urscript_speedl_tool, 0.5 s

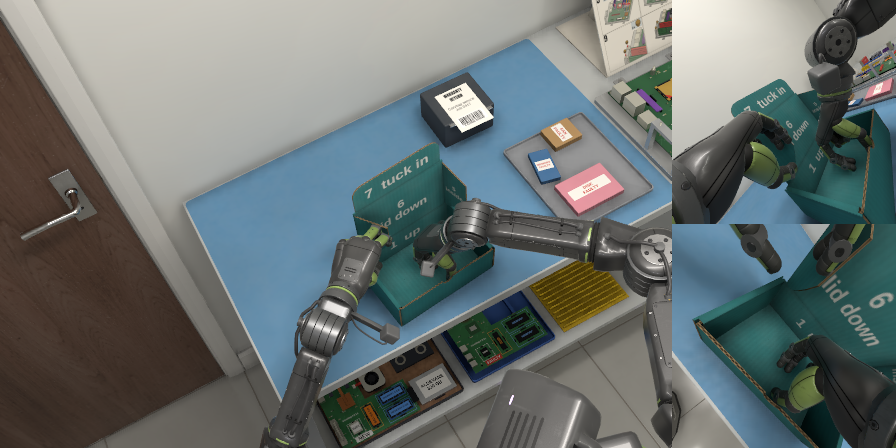R 24 1359 771, 16 98 -13, -71 21 67, 31, tips 14 24 124, 24 70 125, 6 70 125, -10 40 66, -22 39 59. L -83 1240 747, 23 76 60, -27 65 -71, 28, tips 15 -25 124, 24 -70 126, 6 -68 125, -10 -40 66, -21 -39 59. Base. Camera 2231, -11 83 55, 99 13 0

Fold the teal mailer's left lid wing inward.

speedl(in_tool([-0.001, -0.001, 0.000, 0.00, 0.00, 0.00]), a=5) # right
rq_move(148) # right
set_thumb([0.000, 0.000, 0.000]) # right
set_index([-0.002, 0.000, 0.000]) # right
set_middle([0.000, 0.000, 0.000]) # right
set_ring([0.000, 0.000, 0.000]) # right
set_little([0.000, 0.000, 0.000]) # right
speedl(in_tool([-0.012, -0.056, 0.045, 0.00, -0.33, -0.39]), a=5) # left
rq_move(177) # left
set_thumb([0.000, 0.000, 0.000]) # left
set_index([0.000, 0.000, 0.000]) # left
set_middle([0.001, -0.001, 0.002]) # left
set_ring([0.000, 0.000, 0.000]) # left
set_little([0.000, 0.000, 0.000]) # left
set_base([0.000, 0.000, 0.000])
